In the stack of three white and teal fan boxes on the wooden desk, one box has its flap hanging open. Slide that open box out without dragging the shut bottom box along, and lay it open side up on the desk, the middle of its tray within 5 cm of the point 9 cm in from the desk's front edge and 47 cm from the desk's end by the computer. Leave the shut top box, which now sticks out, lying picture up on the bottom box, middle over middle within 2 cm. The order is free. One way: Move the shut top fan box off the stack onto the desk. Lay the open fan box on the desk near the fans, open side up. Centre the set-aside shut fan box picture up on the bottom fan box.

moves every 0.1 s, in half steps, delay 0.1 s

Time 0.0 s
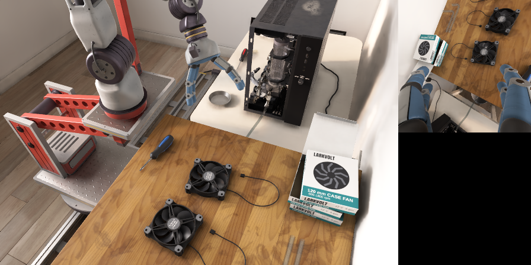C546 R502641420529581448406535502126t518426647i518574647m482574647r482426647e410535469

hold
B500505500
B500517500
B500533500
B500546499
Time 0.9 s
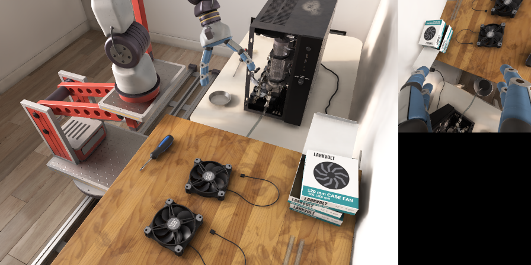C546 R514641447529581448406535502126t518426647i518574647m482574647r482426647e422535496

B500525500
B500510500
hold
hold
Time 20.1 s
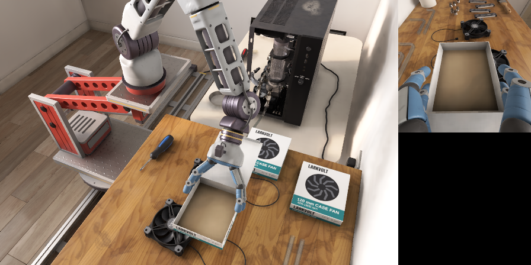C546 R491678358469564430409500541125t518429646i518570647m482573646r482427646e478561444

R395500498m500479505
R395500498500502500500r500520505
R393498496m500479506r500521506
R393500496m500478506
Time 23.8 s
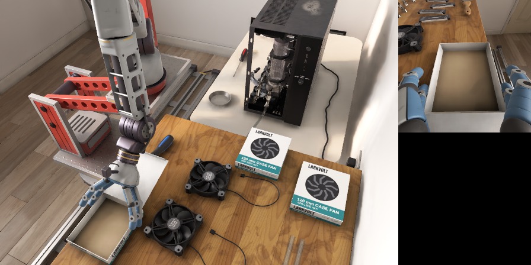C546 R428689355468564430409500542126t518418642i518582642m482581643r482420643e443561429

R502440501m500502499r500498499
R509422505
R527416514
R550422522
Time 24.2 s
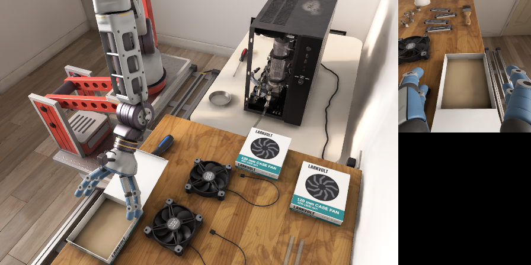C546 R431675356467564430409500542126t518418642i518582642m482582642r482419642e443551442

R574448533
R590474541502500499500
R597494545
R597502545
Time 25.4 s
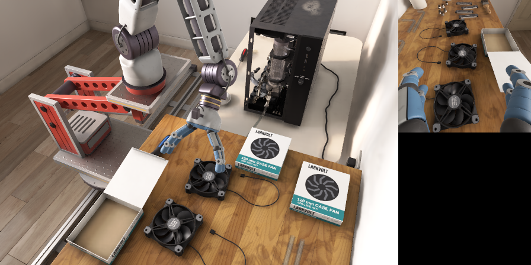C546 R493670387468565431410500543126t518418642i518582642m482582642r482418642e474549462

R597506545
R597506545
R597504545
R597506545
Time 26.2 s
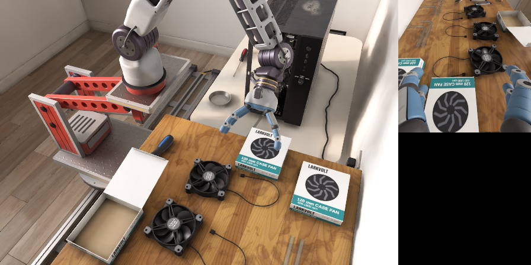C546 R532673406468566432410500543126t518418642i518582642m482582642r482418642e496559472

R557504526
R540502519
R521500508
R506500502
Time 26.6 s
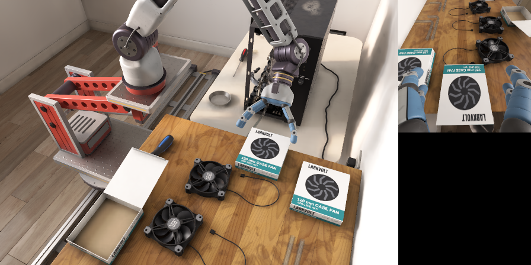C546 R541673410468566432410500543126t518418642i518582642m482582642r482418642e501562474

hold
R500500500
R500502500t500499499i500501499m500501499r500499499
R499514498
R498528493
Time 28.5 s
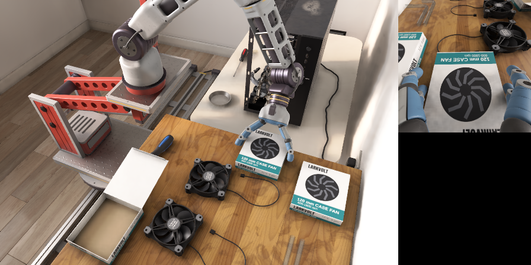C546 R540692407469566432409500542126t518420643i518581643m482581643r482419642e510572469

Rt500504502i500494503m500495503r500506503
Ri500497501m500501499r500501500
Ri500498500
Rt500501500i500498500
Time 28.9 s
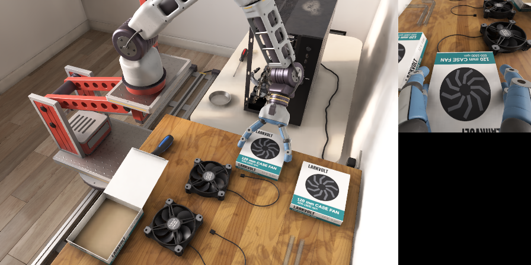C546 R540692407469566432409500542126t518426647i518571647m482579643r482422644e510572469

hold
Rt500503501i500494502m500494503r500507503
Rt500507502i500488504m500488505r500513505
Rt500510503i500483505m500483506r500518506
hold
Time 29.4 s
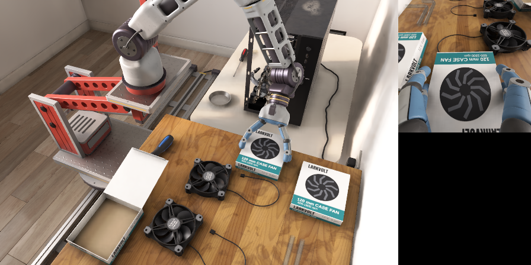C546 R540692407469566432409500542112t518433648i518561650m482576645r482425646e510572469

Rm500485505
Rt500493498i500514496m500495502r500503501
R498496499t500492497m500494502r500504501
R500488500m500493502
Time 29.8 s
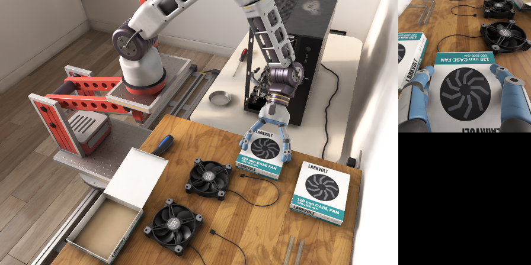C546 R540691407469566432409500542117t518431648i518565649m482576645r482425645e510572469

R500480500m500492503r500506502
R501472498m500492503r500507503
R504462495m500492503r500508503
R508456492m500491503r500509503
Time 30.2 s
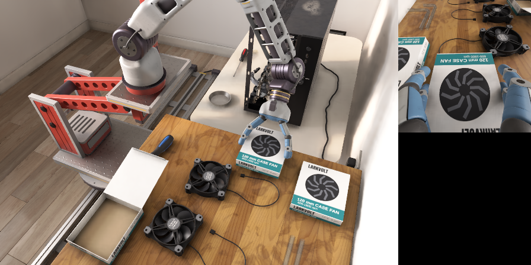C546 R540685407469566432409500542125t518429646i518570647m482574645r482424645e507568470

R511462489r500510503
R512472487m500490503r500511503
R507488489m500489504r500511504
R503496497r500512504
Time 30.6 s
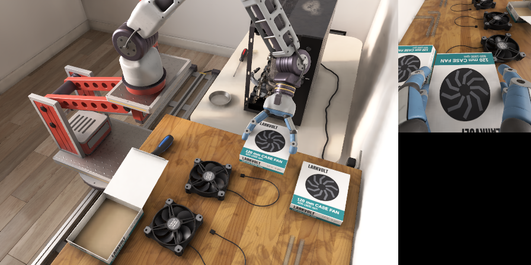C546 R542679405469566432409500542126t518429646i518570647m482574645r482425645e505566470

Rm500488504
Rm500487504r500513504
Rr500514505
R504500495m500486504
R512500485r500515505
R524500473m500485504r500516505
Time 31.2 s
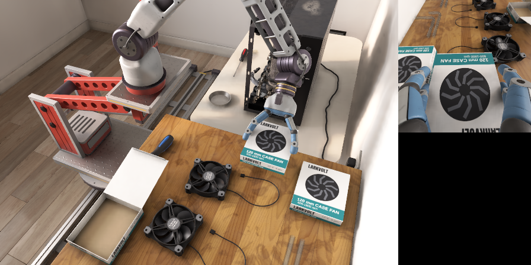C546 R543679403469566432409500542126t518429646i518570647m482574645r482426645e505567469

R535500462m500485505r500517505
R545498450m500484505
R554498440r500518505
R560498433m500483505
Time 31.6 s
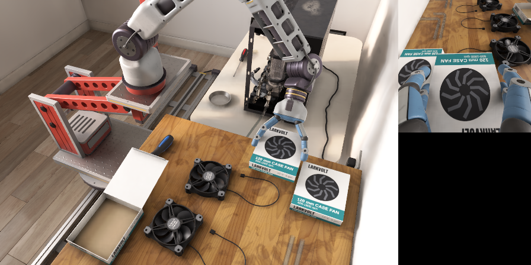C546 R551679395468566432409500542126t518429646i518570647m482574645r482426645e509574464

R563500430m500482505r500519505
R561498430r500519505
R560498432m500481506r500519506
R557500437m500480506r500520506
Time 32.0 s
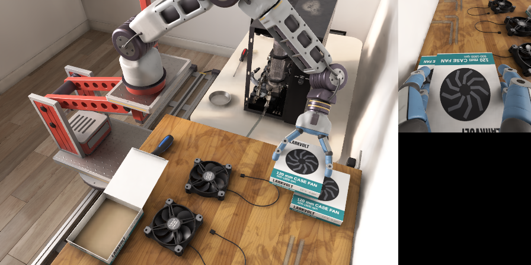C546 R566679378468566432409500542126t518429646i518570647m482574645r482427645e515586456

R548508445m500479506
R536514458r500521506
R523522477m500478506
R508522492r500522506
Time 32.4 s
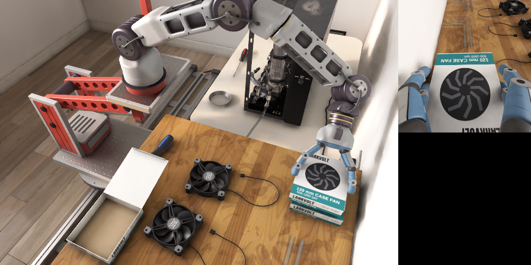C546 R574681370468566432409500542126t518429646i518570647m482574645r482427646e520598451

R502514499m500477506
Rm500476506r500523506
hold
R500500500m500475506r500524506
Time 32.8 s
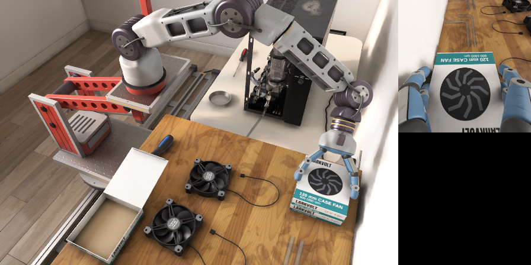C546 R575683369469566432409500542126t518429646i518570647m482574645r482427646e520599451

Rt500497500i500504499m500478507r500521507
Rt500494498i500508497m500483506r500516506
Rt500491496i500510495m500488504r500511504
Rt500492496i500509496m500490504r500509503
Rm500491503r500508502
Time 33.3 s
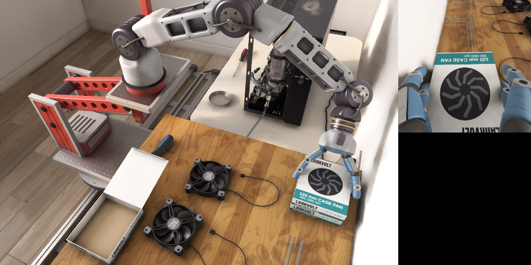C546 R575683369469566432409500542126t518420643i518579643m482575646r482425646e520599451

Rm500492503r500507502
Rm500493502r500506501
R500502500500502500500m500495502r500504501
Rm500496501r500503501
R500500500m500498501r500501501
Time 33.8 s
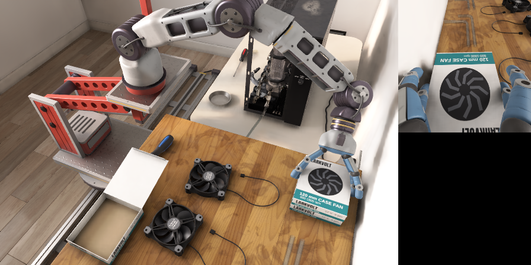C546 R575683369468566432410500543126t518418642i518583642m482575645r482424645e520600451

Rm500499500r500501500
Rm500500499r500499500
Rm500501499
Rm500502499r500498499
Rm500503499r500498499
Rm500505498r500497499
Rr500497498
Rr500497499
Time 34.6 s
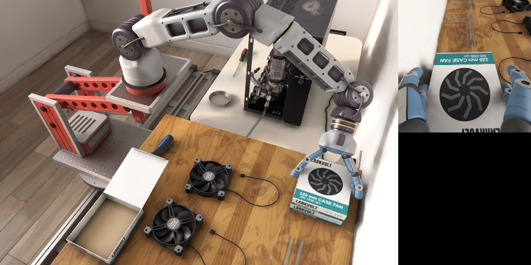C546 R575683369468566432410500543126t518418642i518583642m482580643r482420643e520600451

R500494500m500502499
R500476500
R500456500
R497434503
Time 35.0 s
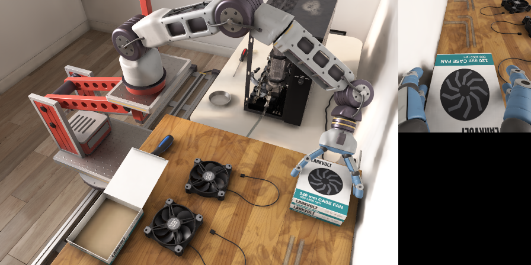C546 R575678369468566432410500543126t518418642i518583642m482582642r482418642e519597452

R489420511
R472414526
R459422536
R451436543
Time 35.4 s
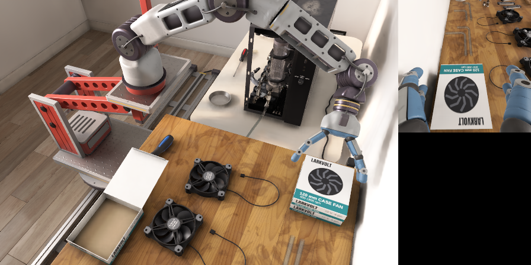C546 R571663373468566432410500543126t518418642i518583642m482582642r482418642e512582456

R454454539
R464468532
R478480521
R489490509
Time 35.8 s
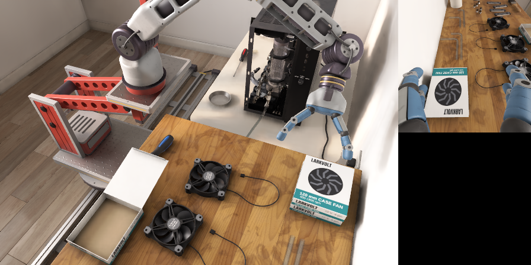C546 R562654380469566432409501542126t518418642i518583642m482582642r482418642e505571462

hold
hold
hold
hold
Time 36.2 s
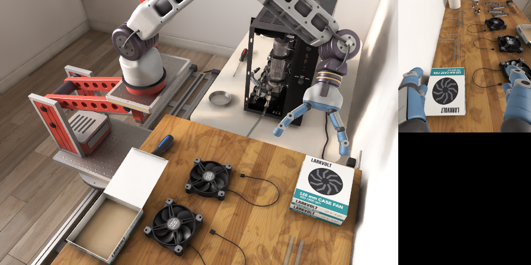C546 R561653381468566432410500543126t518418642i518583642m482582642r482418642e505570462

hold
R501500498
hold
hold
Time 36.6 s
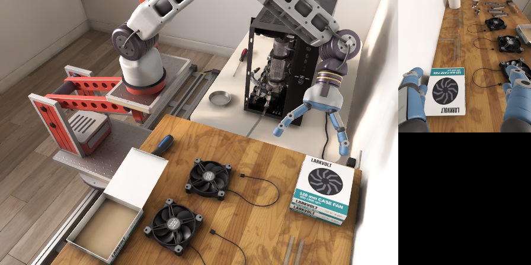C546 R561653381468566432410500543126t518418642i518583642m482582642r482418642e505571462

hold
hold
hold
hold
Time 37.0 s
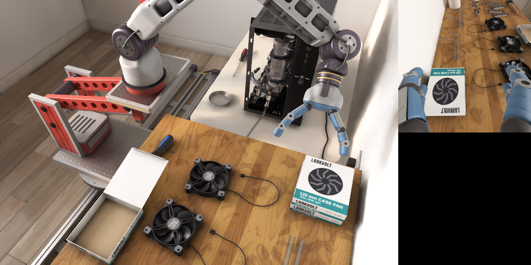C546 R561653381468566432410500543126t518418642i518583642m482582642r482418642e505571462

done
